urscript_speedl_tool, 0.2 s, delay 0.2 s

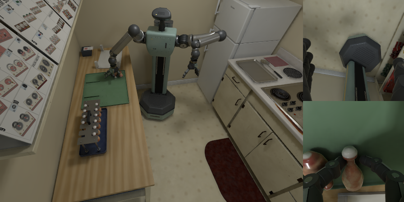R -378 1081 1354, -8 97 24, -98 -4 -18, 20, tips 0 -20 146, 23 103 129, 0 17 147, -23 103 129. L 398 975 1247, 0 100 0, -94 0 -33, 126, tips 0 76 145, 23 -74 147, 0 -74 147, -23 -74 147. Base. Camera 1106, 1 74 68, 100 -1 0

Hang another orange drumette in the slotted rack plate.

speedl(in_tool([0.000, 0.000, 0.000, 0.00, 0.00, 0.00]), a=5) # right
rq_move(237) # right
set_thumb([0.000, -0.011, -0.003]) # right
set_index([0.000, 0.000, 0.006]) # right
set_middle([0.000, 0.001, -0.005]) # right
set_ring([0.000, 0.000, 0.000]) # right
speedl(in_tool([0.000, 0.000, 0.000, 0.00, 0.00, 0.00]), a=5) # left
rq_move(0) # left
set_thumb([0.000, 0.000, 0.000]) # left
set_index([0.000, 0.000, 0.000]) # left
set_middle([0.000, 0.000, 0.000]) # left
set_ring([0.000, 0.000, 0.000]) # left
set_base([0.000, 0.000, 0.00])
